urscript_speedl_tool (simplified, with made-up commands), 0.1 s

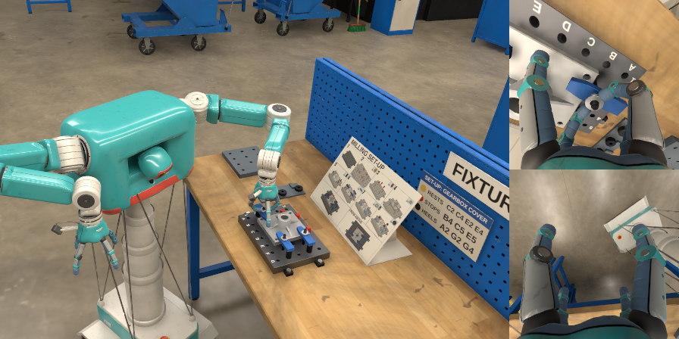R -388 912 968, -1 100 1, 49 0 87, 126, tips 0 -73 123, 72 0 123, 0 72 123, -72 0 123. L 97 999 1327, 0 100 0, -99 0 -17, 20, tips 0 18 111, 80 0 120, 0 -15 111, -86 0 117. Base. Camera 1079, 3 53 85, 100 -6 0

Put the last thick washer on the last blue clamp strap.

right: speedl(in_tool([0.000, 0.000, 0.000, 0.00, 0.00, 0.00]), a=5)
right: rq_move(0)
right: set_thumb([0.000, 0.000, 0.000])
right: set_index([0.000, 0.000, 0.000])
right: set_middle([0.000, 0.000, 0.000])
right: set_ring([0.000, 0.000, 0.000])
left: speedl(in_tool([0.000, 0.000, 0.000, 0.00, 0.00, 0.00]), a=5)
left: rq_move(245)
left: set_thumb([0.000, 0.000, 0.000])
left: set_index([0.000, 0.000, 0.000])
left: set_middle([0.000, 0.000, 0.000])
left: set_ring([0.000, 0.000, 0.000])
set_base([0.000, 0.000, 0.00])
